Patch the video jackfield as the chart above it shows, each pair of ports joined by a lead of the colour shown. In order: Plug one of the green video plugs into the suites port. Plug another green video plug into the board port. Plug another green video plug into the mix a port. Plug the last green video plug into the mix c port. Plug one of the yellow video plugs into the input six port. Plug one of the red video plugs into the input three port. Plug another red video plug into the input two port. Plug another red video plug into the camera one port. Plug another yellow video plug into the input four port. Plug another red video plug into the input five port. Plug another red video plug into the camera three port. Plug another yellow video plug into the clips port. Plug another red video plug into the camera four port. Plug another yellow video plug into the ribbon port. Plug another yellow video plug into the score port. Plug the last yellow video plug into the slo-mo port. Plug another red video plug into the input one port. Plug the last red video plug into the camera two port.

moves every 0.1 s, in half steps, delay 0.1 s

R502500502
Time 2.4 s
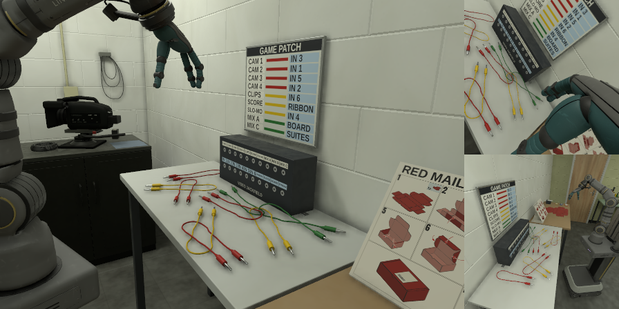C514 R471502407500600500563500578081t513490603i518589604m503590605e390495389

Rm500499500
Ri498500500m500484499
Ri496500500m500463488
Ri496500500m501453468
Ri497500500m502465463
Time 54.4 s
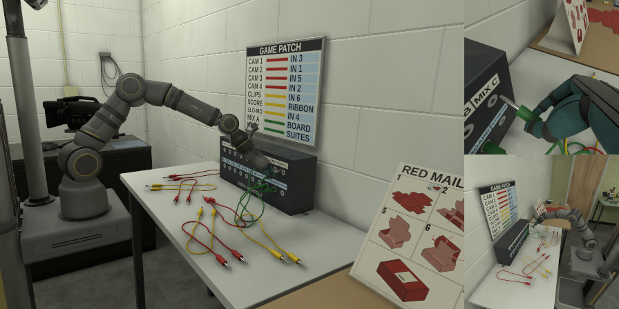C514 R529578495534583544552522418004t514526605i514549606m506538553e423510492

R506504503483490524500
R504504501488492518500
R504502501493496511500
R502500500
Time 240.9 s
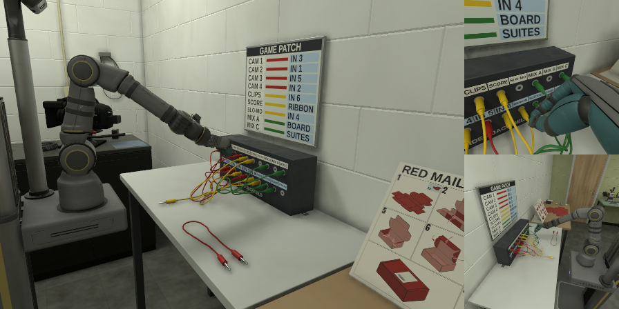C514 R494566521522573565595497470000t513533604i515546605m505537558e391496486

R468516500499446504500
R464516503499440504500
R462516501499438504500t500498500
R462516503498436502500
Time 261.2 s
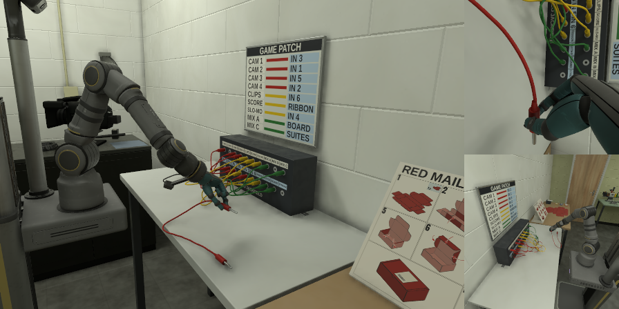C514 R491587465550582473544502590002t517529604i513551605m506537554e401499481

R452462641504452512500
R452468641502454512500
R452474641499454510500
R450480644497456508500
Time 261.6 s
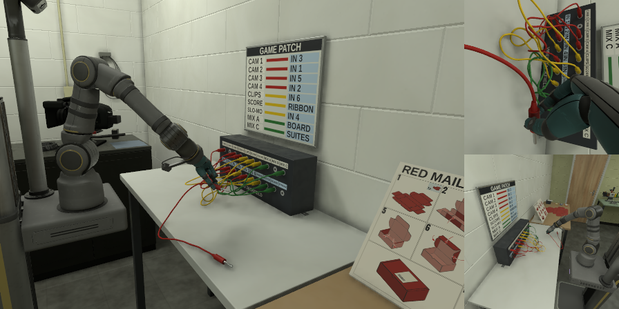C514 R483581489550586488518503598002t516529604i513551605m506538552e393496483

R450486644495456505500t499516494i503485494
R450492644492458503500t498510497i502490497
R450500644490460499500t498509497i502491497
R448508644489460495500t499508497i501492497
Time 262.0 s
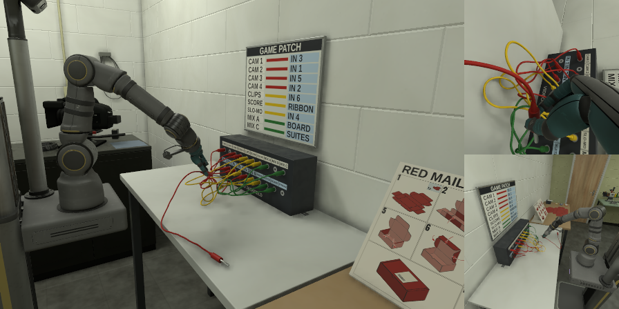C514 R475579513549587497493507600003t514529605i514551605m506538552e389495485

R448516644487462492500
R448522642486462486500
R450530642486464482500
R458536641487466479500t501511497i501490497
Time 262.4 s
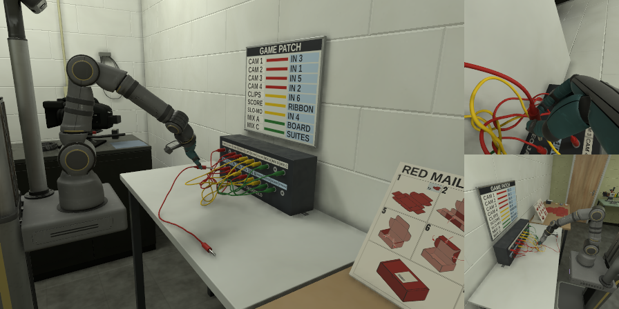C514 R466582537554584502472516595003t513528604i513551605m506538552e390496489

R468540643487468479500t502513496i502488496
R488542643489468479500t502515495i502486495
R510542640491472481500t502516494i503484494
R534540625494476485500t502518493i503482493
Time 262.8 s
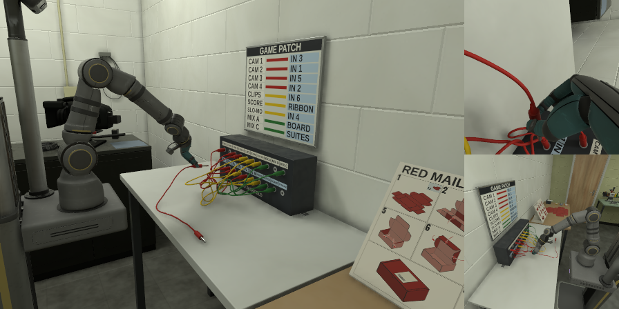C514 R462589561563577506458527586003t513529604i513551605m506538552e398499498

R554536604496482488500t502519492i503481492
R565528578499488492500
R566522556
R553514533499496496500
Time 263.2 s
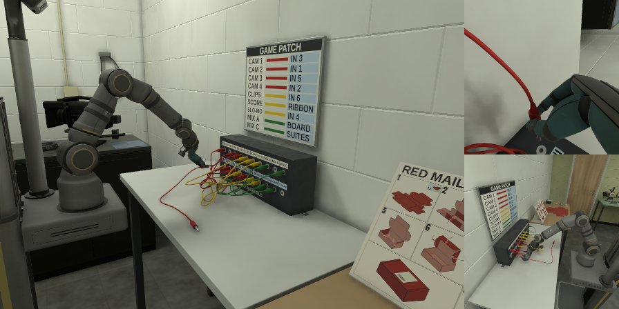C514 R470594579567574511451532581002t513529604i513551605m506538552e407507510

R534508516
hold
Rt501512496i502487496
Rt501507498i501492498
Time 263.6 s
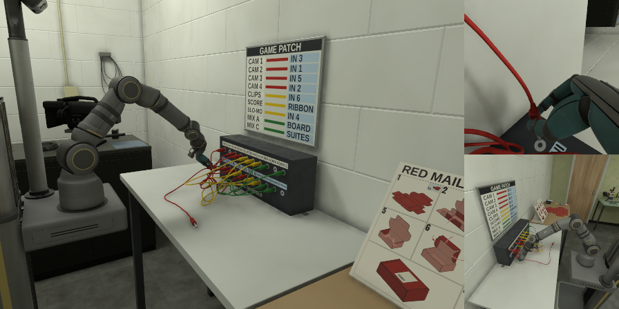C514 R476596582568573512450533580002t513529604i513551605m506538552e410510512

hold
hold
hold
R504498503501502504500
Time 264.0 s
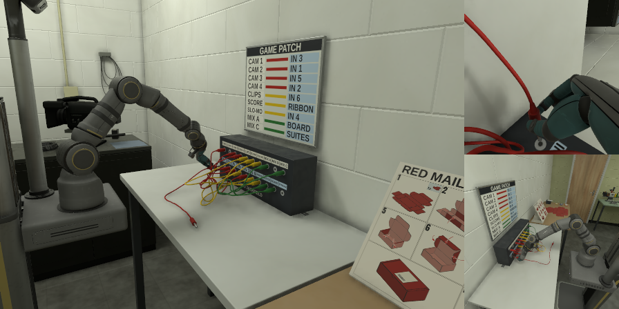C514 R476596582568573512450533580003t513529604i513552605m506538552e410510512

R509498505499502506500
R511498507
R509500507
R511498507498500500500
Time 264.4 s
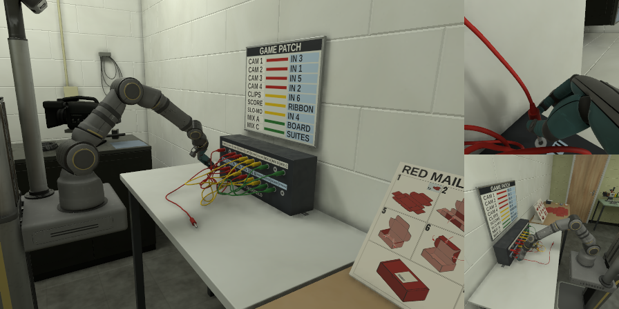C514 R477596583566574511450532580003t513529604i513552605m506538552e410511514

R511500505
R511500505
R511500505
R511498507
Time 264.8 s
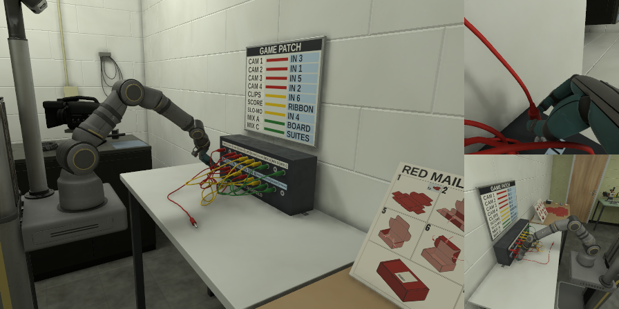C514 R479596584566574510450533580003t513529604i513551605m506538552e411513515

R511498505
hold
hold
R502498500
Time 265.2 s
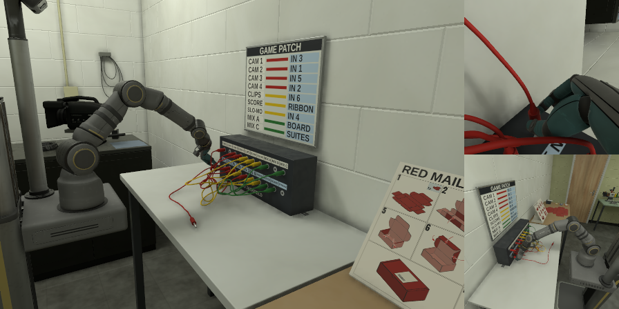C514 R480596585566574510450533580003t513529604i513551605m506538552e411513516

hold
hold
R506500501t501511496i502488496m500500501
R511500505t502519493i503481492
R515498504t503524490i505476489
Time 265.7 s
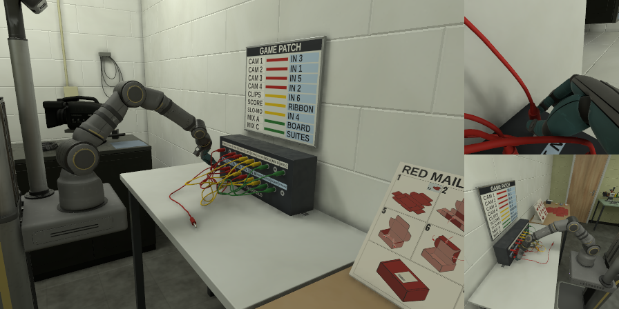C514 R481596585566574510450533580003t513529604i513551605m506538553e412514516

R517496506
R521496503t503526488i505474487
R525496503t504530484i507470483
R528496500t505534480i508466479
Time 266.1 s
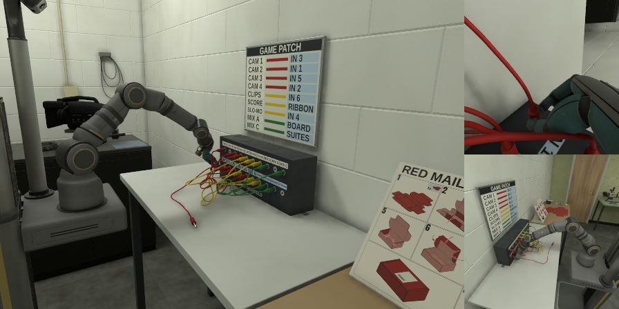C514 R483596586566575510450533580001t513530604i513551605m506538553e413516517

R530494500t505537476i508463475
R533494502t506540472i510459470
R535496505t507543468i511457465
R535496507t506541468m500500499
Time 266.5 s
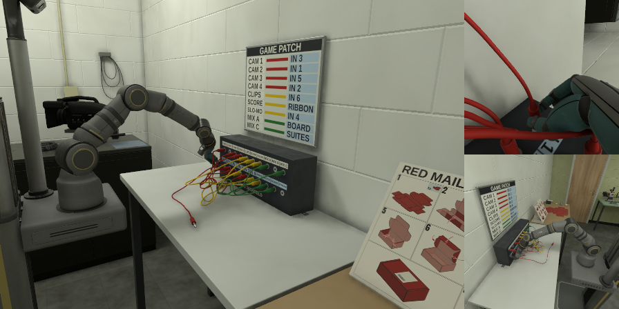C514 R485595587565575511449533580000t516535602i513555606m506538553e414517518

R531498508t505538470i511453464
hold
hold
hold
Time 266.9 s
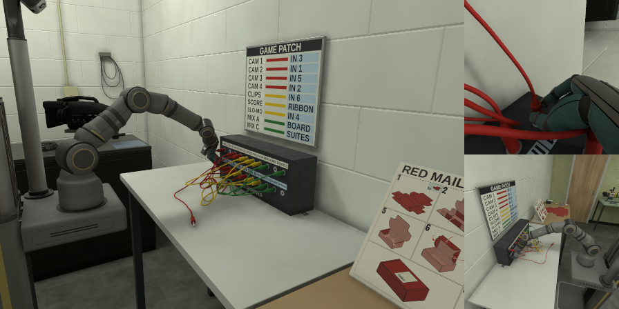C514 R487595587566575511449533580000t516538601i513558605m506538552e415519519

hold
R505500505
R495502509
R491504509
R491502507t505535473i510452467
R493502507t503526483i508459477m500499502
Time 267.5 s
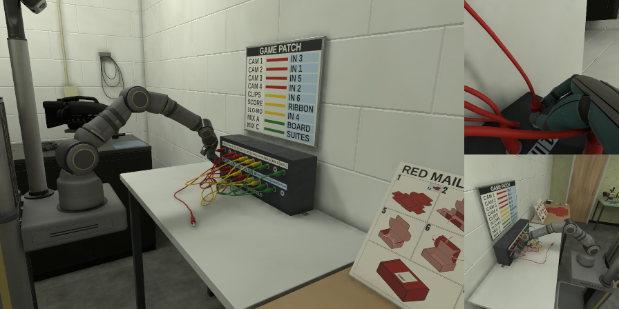C514 R487595587566574510450533580000t515537601i513557605m506538552e415518519

R495502507500500502500t500503498i503481494m500498506
Rt498485502i500501500m499500507
Rt498485502i499506501m499500507
Rt498486501i499508500
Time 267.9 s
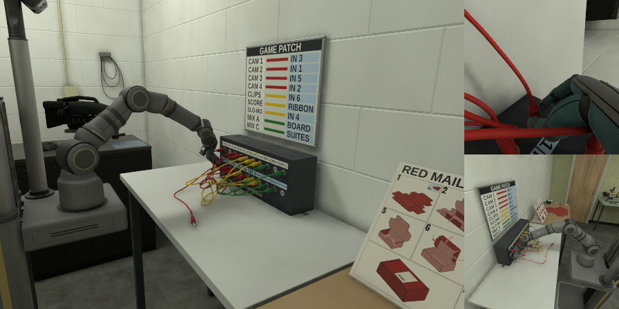C514 R486596588566574511450533580005t514527603i514554605m505537558e414518519

Rt498489500i499505500
Rt499493500i500501500m500500502
Rt500496500m500500501
Rt500499500
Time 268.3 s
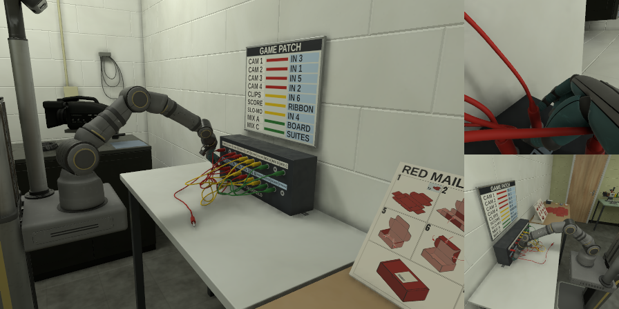C514 R486596588566575510450533580021t512514604i513560605m505536562e414518519

Rt501501500
R502498498t501502500
Rt501503501
hold
Rt500503500
hold
Rt500502500
Rt500502500
R483492492502504500500
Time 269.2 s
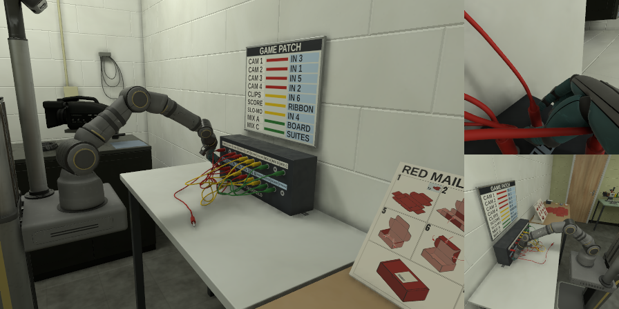C514 R486596588566575510450533580016t513519605i513560606m505536562e414518519

R449482482504512499500
R417468467508522499500
R396454447514536498500
R398446429520546495500t500499500
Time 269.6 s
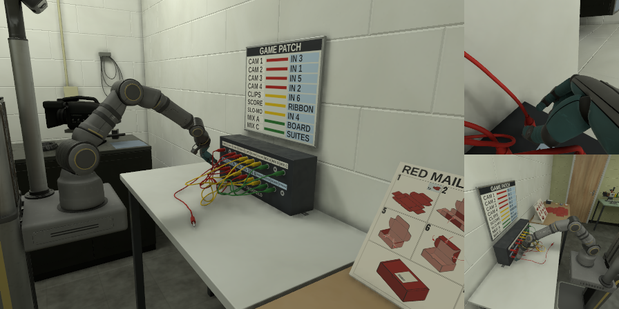C514 R475591584567574506459530586016t513520605i513560606m505536562e405509514

R414444414523554491500
R441448407524558485500
R465450406526560480500e416460428
R486454405525560479500e435474434
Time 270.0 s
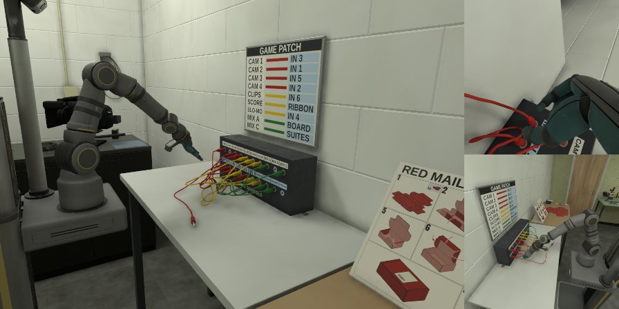C514 R463582569573568494491519598016t513519605i513560606m505536562e390498500

R498460405523560477500
R505468400517562478500
R511474396514564480500
R514480389510566485500
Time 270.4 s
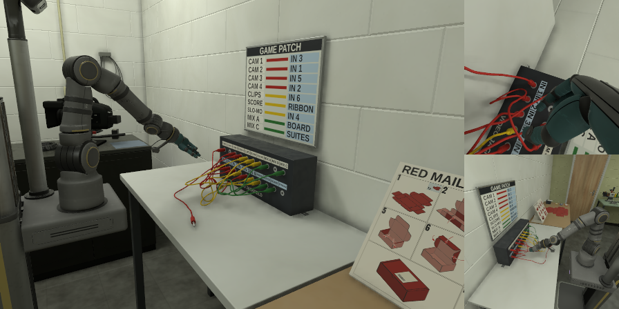C514 R463575553576560476526506596017t513519605i513560606m505536562e384495490

R517488385509568489500
R521496382507568495500
R525504380508568501500
R528514377509568507500
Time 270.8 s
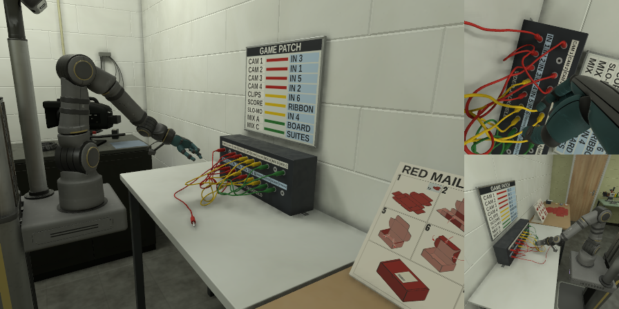C514 R465574533564559452561499580017t513519605i513560606m505536562e383495485

R530524373512568513500
R528536371516566516500
R526548372518564516500
R516562377520562514500
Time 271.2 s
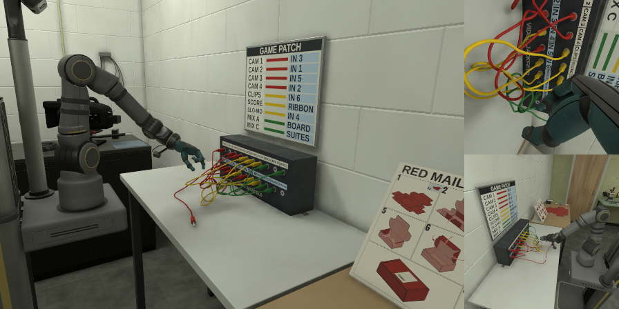C514 R469580511537568437586500551017t513519605i513560606m505536562e384495486

R507578386517558510500
R495586404513550506500
R486588427508538503500
R484570452506526499500
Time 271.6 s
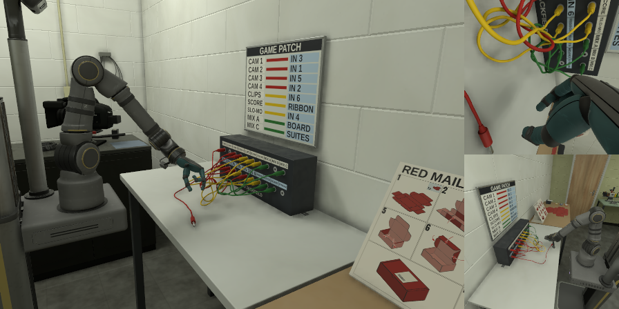C514 R468594494515575436597501523017t513519605i513560606m505536562e389497496

R489544475
hold
hold
hold
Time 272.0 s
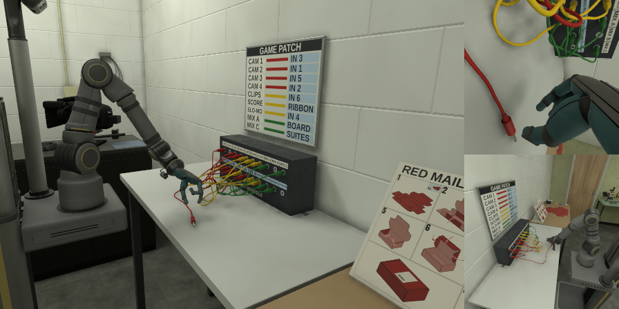C514 R466599491512576436598500517017t513519605i513560606m505536562e392498500

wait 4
R502500502
hold
R502500502
hold
hold
R502514488
R505530475
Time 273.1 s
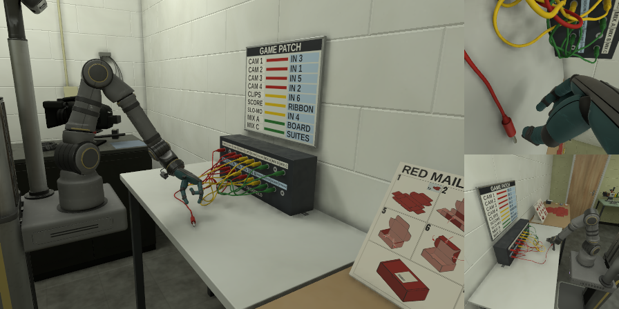C514 R467599491512576436598499517017t513519605i513560606m505536562e392498501

R506542467e524520545
R508544469500502500500e529524549
R505542473
R503538479t500503500i500497500
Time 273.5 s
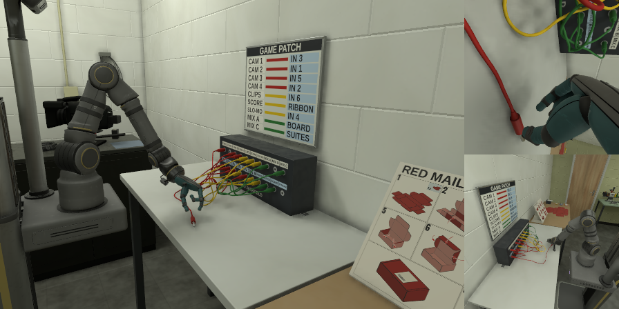C514 R467606486511576436599499517017t513519605i513560606m505536562e397502508

R502532486500500502500t500506500i500494500
R503526490
R501516494t500505500i500494500
Rt500505500i500494500
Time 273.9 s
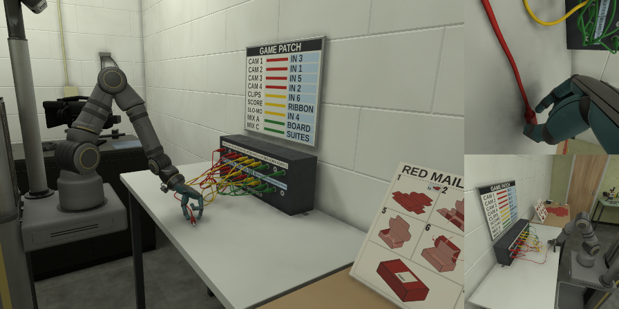C514 R468611484511576436599500517009t513524605i513555606m505536562e400505512

Rt500505500i500494500
Rt500506500i501493500
Rt501501499i501494499
Rt501508497i502489496m500500499
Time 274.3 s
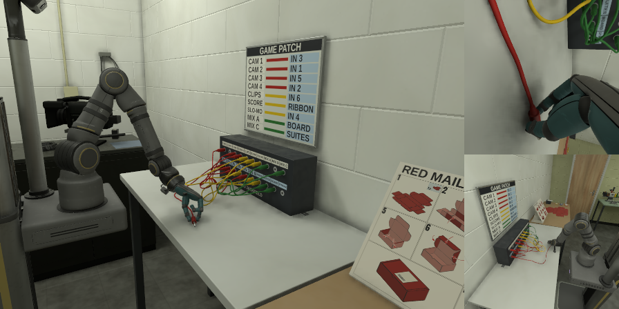C514 R468611484511576436599500517004t512527605i513552607m505536562e400505512

Rt502516494i503482493m500500497
Rt502521492i504478490
R500504500m500500497
Rm500500497
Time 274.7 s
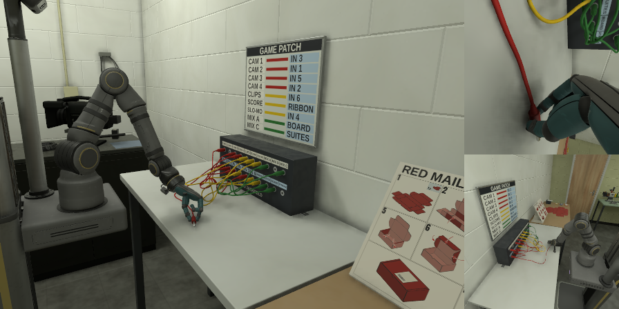C514 R468611484511576436599500517002t513529604i513550606m505537560e400505512

R500504500
R501486504500498502500t502520492m500500497
R502454512498492500500
R504420528494482501500
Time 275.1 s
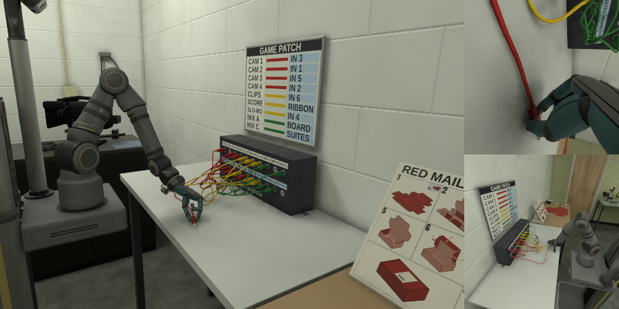C514 R468610484511576436599500517002t512529604i514550606m505537556e398503510

R502398548488470502500t502514495i501485494m500500498
R503396566484458502500t502509497i500490496m500500498
R504404576482452500500t502511497i501488496m500500498
R506416580482448498500t502514496i503486495m500501498
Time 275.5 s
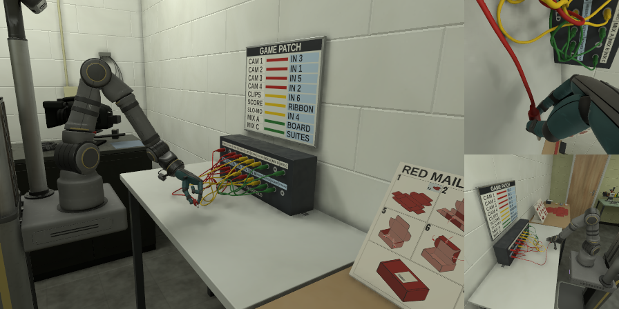C514 R469594492523572434594502535003t513528604i513550606m505537554e388496493

R507426582481446496500t502516495i503484494
R507432584481446494500t501510497i501490497
R507438584481446492500
R507444584483446492500
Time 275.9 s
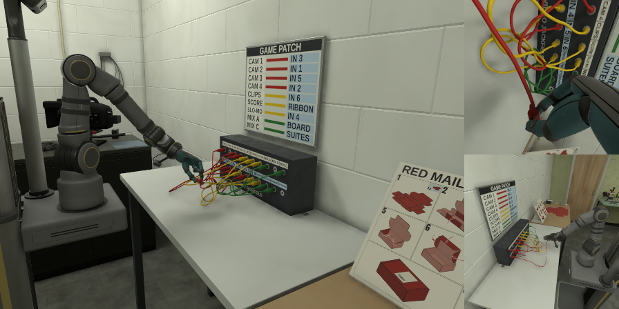C514 R470582506544564437579505561003t513528605i513551606m505538553e384495483

R507446584485444492500i502489496
R507450584487444494500
R507452584489444495500
R507458584492444497500
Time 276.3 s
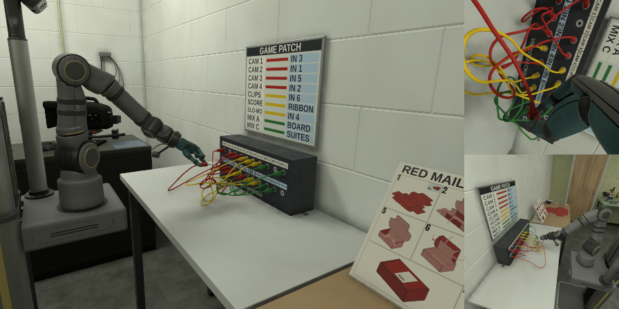C514 R472572521565557449556509582003t513528605i513550606m505538553e382495478

R507462584494442499500
R507468584496442501500
R507472584497442504500t501512496i502487496
R506480580497446508500t501514495i502485495
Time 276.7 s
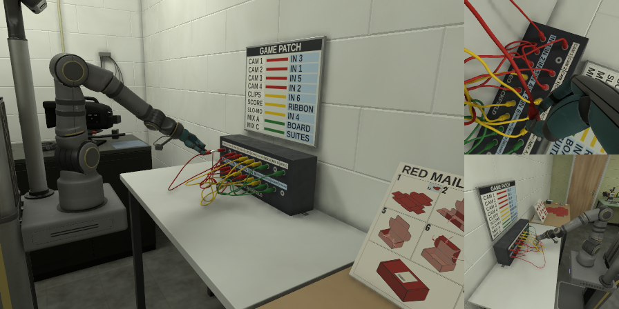C514 R473566536579555471526512596003t513528605i513550606m505538553e382495478

R508484574497450510500t502516495i503483494
R507492570496452515500t502518493i503481492
R507498570494452517500t501516494i502483493
R508506574493452521500t501510497i500489496
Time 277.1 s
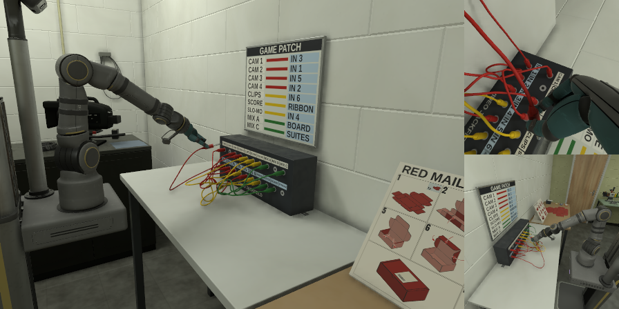C514 R474564549580559494497515599003t513528604i514550606m505538552e385495486

R512514577491450521500i502490497e539516584
R516522579491450521500
R524536576490454517500t501512496i502487495
R529546569492458515500t501514495i502485494
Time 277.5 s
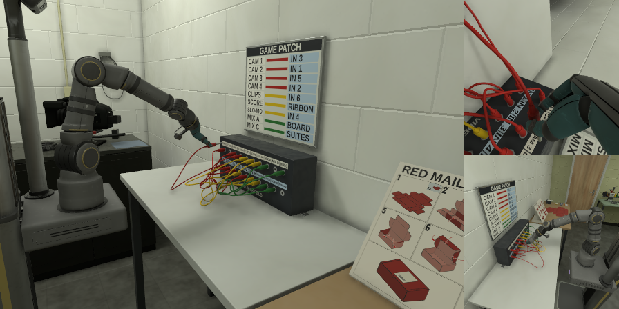C514 R476567563572569511468518593003t513528604i513550606m505538552e392498500

R531552554493468509500t502516494i503483493
R531550538497478506500t502518493i503482493
R521536521498488502500t502520493i504480492
Rt501518494i503482493
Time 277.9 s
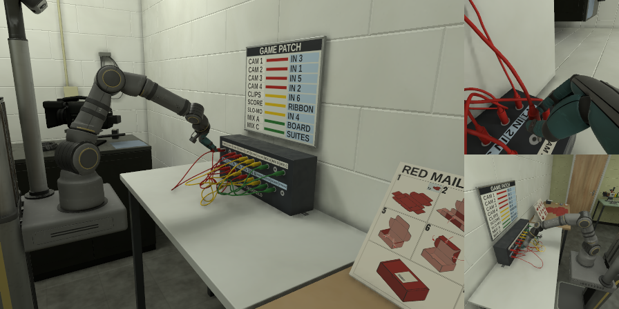C514 R481576572565573521451520585003t513528604i513550606m505538552e401505511

Rt501512497i502488496
Rt501510497i502490497
hold
hold
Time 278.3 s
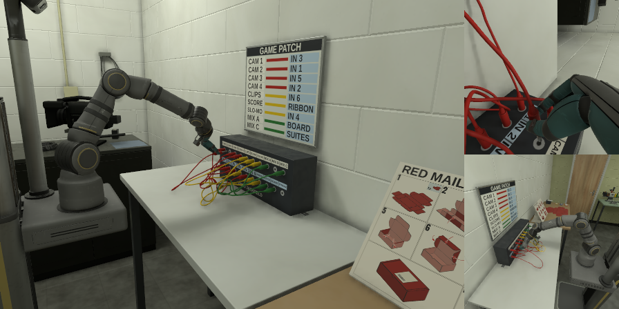C514 R482577573565573521450520584003t513528605i513550606m505538552e401505511

hold
hold
hold
R500498498
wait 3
R506498503495500509500
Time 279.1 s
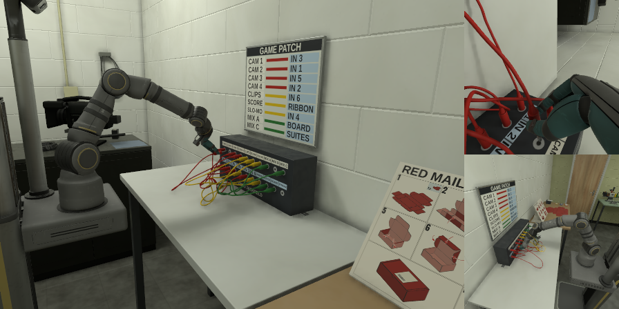C514 R482577573565573521450520584003t513528605i513551606m505538552e401505511

R509498507492502515500
R511500507492502513500
R511500507
R511498505
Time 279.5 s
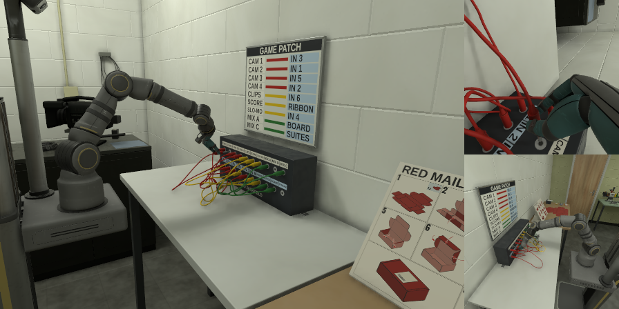C514 R483577574560578518449520584003t513528605i513551606m505538552e403508514

R511498505
R511498505
R511500505
R511500505
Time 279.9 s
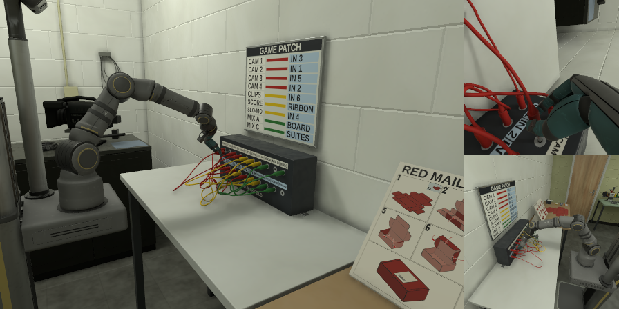C514 R485577575560578518449520584003t513528605i513551606m505538552e404509515

R511500505
hold
hold
hold
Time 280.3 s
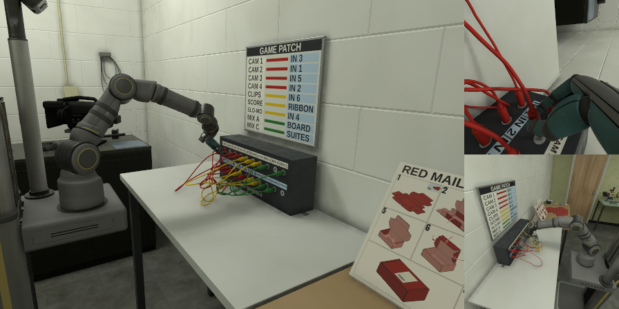C514 R486577575560578518449520584003t513528605i513551606m505538552e405510516

hold
R506498501t501516494i502483493m500500501
R511498505t502524490i504475488
R515498506t502525489i505475488
R519498506t503525489i505475488
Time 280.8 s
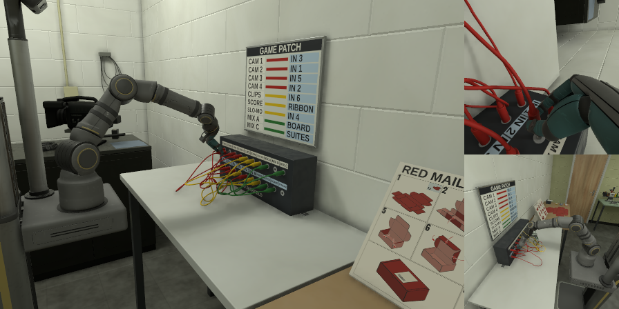C514 R487577576560578518449520584003t513529605i513550606m505538553e406511516

R520498501
R524498501t503529486i506470484m500500499
R526498499500500500500t504533482i507466480
R530496500t505537478i509463475
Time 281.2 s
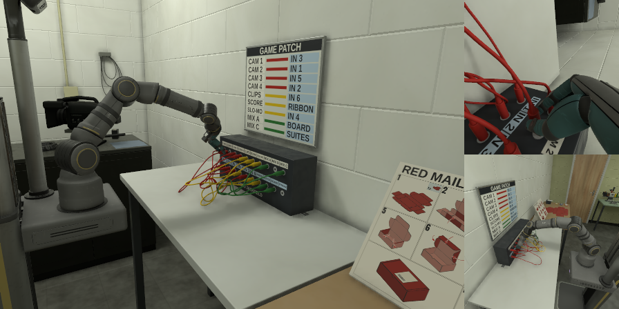C514 R489577577559579518448520583002t513529604i513550606m505538553e408513517

R533496502t505539474i509459470
R537498505t506542469i510457464
R535498505t506542467i511455461
R531498506t505539470
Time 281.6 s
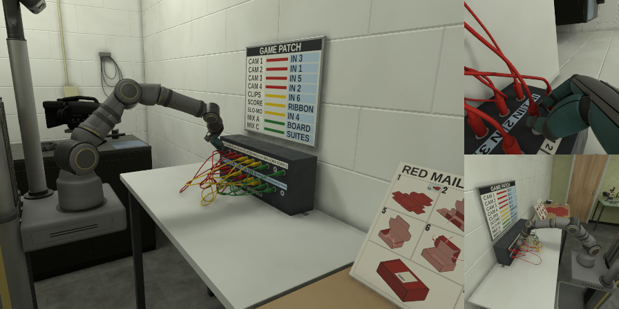C514 R491577577559579518448520583000t515535602i514555606m505538552e411515519

Rt505536473i511450460
hold
Rt504533475i511447459
Rt505534472i511448462
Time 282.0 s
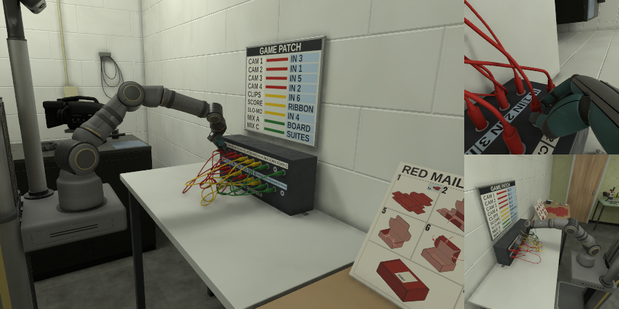C514 R493577577559579518448520583000t516538601i514558606m505538552e412516519

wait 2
R503500508
R491502509
R489502509
R489502508t503528482i508456476
Rt501511495i502483496
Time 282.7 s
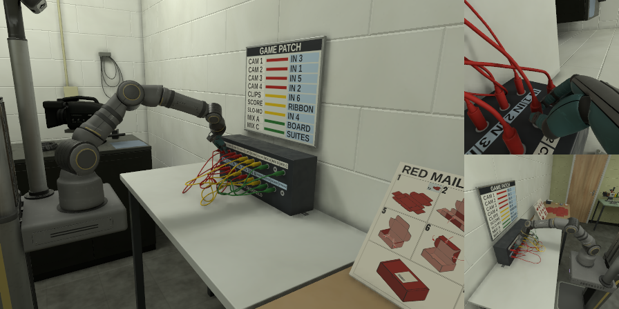C514 R493577577559578518449520583000t515537601i513557606m505538552e410515519

R495500509t502501499i501502500
Rt502502498i501505500
Rt501503498i500505500
Rt500502498i500504500
